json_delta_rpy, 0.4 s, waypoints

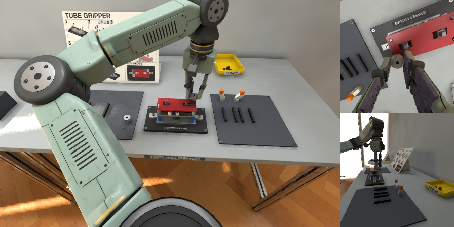R 653 -78 975, 0 0 -100, 38 93 0, 24. Base. Camera 235 1 1320, 68 1 -73, 1 -100 0

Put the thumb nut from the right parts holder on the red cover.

{"arm": {"position": {"x": -0.1, "y": 0.1, "z": -0.1}, "rotation": {"roll": 0.0, "pitch": 0.0, "yaw": -19.0}, "grip": 0.12}}
